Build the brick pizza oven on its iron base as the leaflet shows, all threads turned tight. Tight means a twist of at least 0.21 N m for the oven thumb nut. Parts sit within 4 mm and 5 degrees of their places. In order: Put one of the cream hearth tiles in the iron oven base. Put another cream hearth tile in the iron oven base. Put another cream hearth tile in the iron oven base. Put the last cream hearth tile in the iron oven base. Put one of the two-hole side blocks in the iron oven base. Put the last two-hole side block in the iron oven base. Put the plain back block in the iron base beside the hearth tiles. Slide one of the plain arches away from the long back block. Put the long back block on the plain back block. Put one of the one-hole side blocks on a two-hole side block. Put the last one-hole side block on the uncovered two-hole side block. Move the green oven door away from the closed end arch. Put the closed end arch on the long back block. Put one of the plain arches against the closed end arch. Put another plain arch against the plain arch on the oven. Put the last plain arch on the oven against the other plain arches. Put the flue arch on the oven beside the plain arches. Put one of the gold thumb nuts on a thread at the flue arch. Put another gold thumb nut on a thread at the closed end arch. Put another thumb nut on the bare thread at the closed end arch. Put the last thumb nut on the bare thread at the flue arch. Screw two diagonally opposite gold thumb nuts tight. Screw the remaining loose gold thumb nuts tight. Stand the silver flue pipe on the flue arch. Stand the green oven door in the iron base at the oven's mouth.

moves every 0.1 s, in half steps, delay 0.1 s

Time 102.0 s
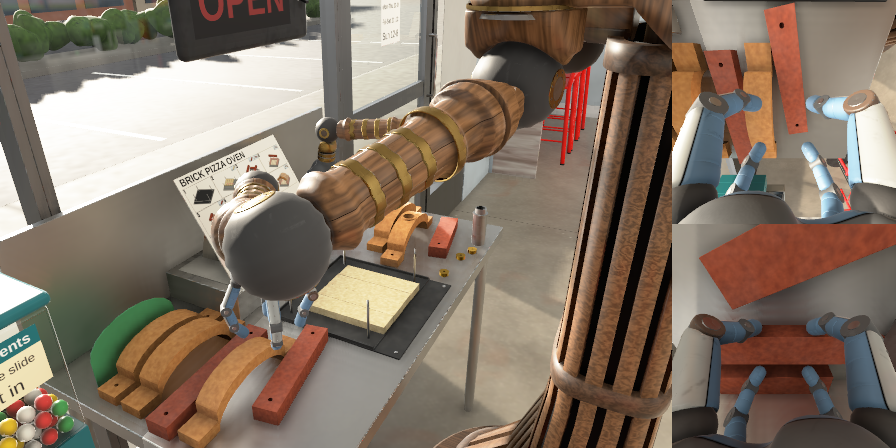C525 R482686672491599506404492474092t500445679i556500679m500556679r444500679e585601628 L462656465500600500597500526091t500555678i555500679m500445678r445500679e485560366

R503502499
hold
Rt500503500i497500500m500497500r503500500
Rt500505500i495500500m500495500r505500500
Rt500505500
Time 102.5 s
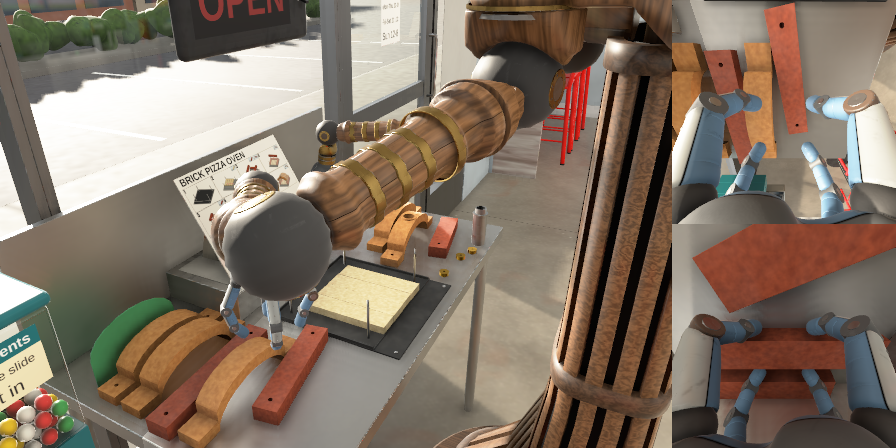C525 R482687673490599506404492474089t500446679i555500679m500555679r445500679e584601628 L462656465500600500597500526091t500555678i555500679m500445678r445500679e485560366

Rt500505500i495500500m500495500r505500500
Rt500501500i495500500m500495500r505500500
Ri499500500m500499500r501500500
Rt500508497i491500497m500491497r509500497
Rt500515495i481500493m500481493r519500493
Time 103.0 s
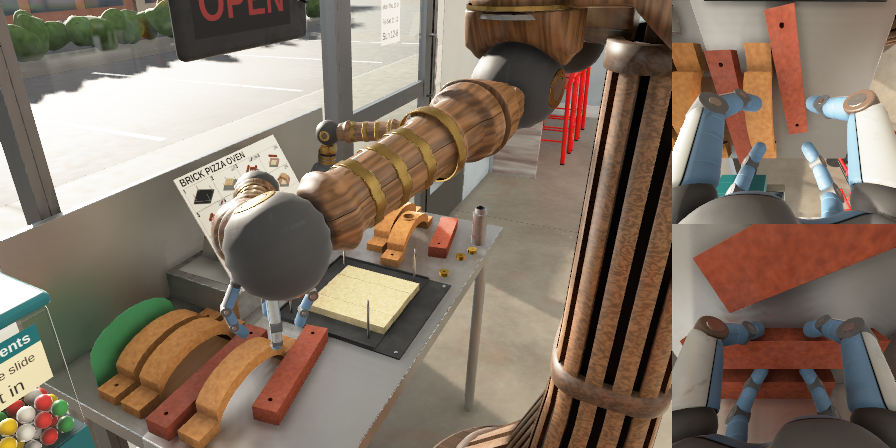C525 R482687673490599506404492475082t500449679i551500679m500550679r450500679e584601628 L462656465500600500597500526091t500555678i555500679m500445678r445500679e485560366

R503496499t500520493i473501490m500473490r527499490
R506478496i476502492m502475491r525498491
R512456492i479503493
R525434482500496500500i480505493m505478492r523495492
